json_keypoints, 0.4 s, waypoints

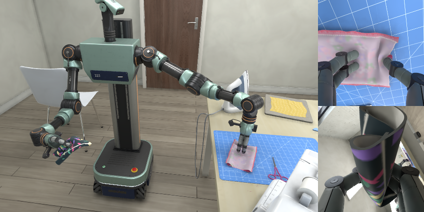R 625 -12 851, 37 91 18, -44 34 -83, 0, tips 0 -5 142, 12 8 143, -12 7 143. L 422 750 770, 1 0 -100, -94 34 -1, 42, tips 0 30 145, 12 -29 147, -12 -29 147. Camera 1298 467 1448, -87 -12 -48, -14 99 0
{"right": {"points": [580.0, -121.6, 830.1, 628.9, -15.5, 859.6, 620.2, -8.7, 842.9], "thumb": [0.0, -5.3, 142.4], "index": [11.5, 7.9, 142.7], "middle": [-11.5, 7.4, 142.8]}, "left": {"points": [421.1, 749.8, 890.0, 393.2, 760.4, 769.8, 451.2, 739.4, 770.3], "thumb": [0.0, 29.9, 145.2], "index": [11.5, -28.9, 146.6], "middle": [-11.5, -28.7, 146.5]}}

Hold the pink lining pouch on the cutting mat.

{"right": {"points": [580.5, -121.5, 830.0, 629.4, -15.5, 859.5, 620.7, -8.7, 842.8], "thumb": [0.0, 4.3, 137.6], "index": [11.5, -5.4, 136.1], "middle": [-11.5, -5.5, 136.5]}, "left": {"points": [421.4, 748.6, 887.4, 397.4, 759.0, 767.3, 448.0, 740.9, 767.6], "thumb": [0.0, 25.9, 145.2], "index": [11.5, -24.1, 146.4], "middle": [-11.5, -24.1, 146.5]}}
